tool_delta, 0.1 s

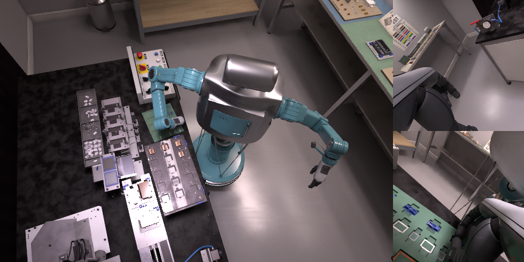R -32 1452 762, -3 98 18, 90 -5 43, 0, tips 18 36 106, 19 54 108, 6 45 64. L 643 1222 358, 0 100 0, 31 0 95, 39, tips 15 -10 124, 15 -84 125, 6 -44 74. Base. Camera 1634, 5 89 44, 100 -6 0

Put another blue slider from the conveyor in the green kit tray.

R499500499499500500500t500501499i500499499m500500499 L500500500500500500501t499501500i500501500m500500500 B500500500
